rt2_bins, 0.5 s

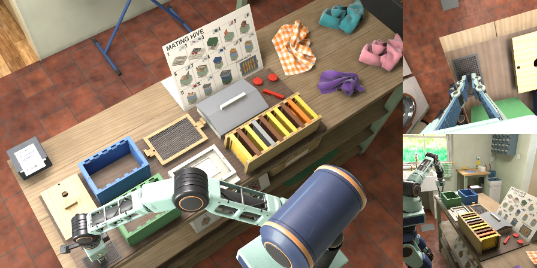R 370 528 897, 0 0 -100, 100 1 0, 11. Base. Camera -152 502 2403, 42 -30 -86, -56 -83 2

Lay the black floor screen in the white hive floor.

0 128 127 160 128 128 128 255 128 128 128
